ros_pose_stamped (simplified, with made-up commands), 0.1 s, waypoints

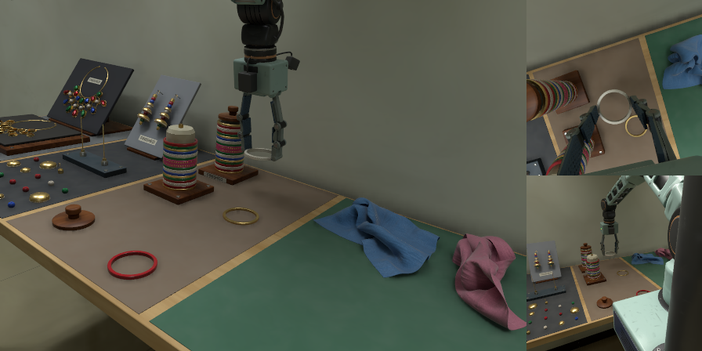R 704 -42 120, 15 -2 -99, -3 -100 1, 71. Base. Camera 14 -524 355, 78 53 -34, 59 -80 9
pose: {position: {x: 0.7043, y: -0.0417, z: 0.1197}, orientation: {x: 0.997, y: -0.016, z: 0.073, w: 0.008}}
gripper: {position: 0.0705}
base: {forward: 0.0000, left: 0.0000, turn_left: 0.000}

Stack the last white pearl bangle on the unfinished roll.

pose: {position: {x: 0.6673, y: 0.0102, z: 0.1637}, orientation: {x: 0.998, y: -0.017, z: 0.068, w: 0.004}}
gripper: {position: 0.0610}
